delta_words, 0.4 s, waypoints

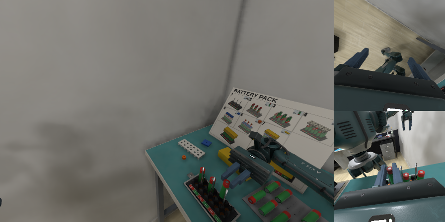R 179 333 248, -86 12 -50, -51 -1 86, 17. L -428 305 129, 0 100 0, 69 0 72, 110. Base. Head 14 25. Camera 445, 0 42 91, 100 0 0

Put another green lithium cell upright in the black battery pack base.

R down 25 tipaway 0 close 8 L right 0 B500500500
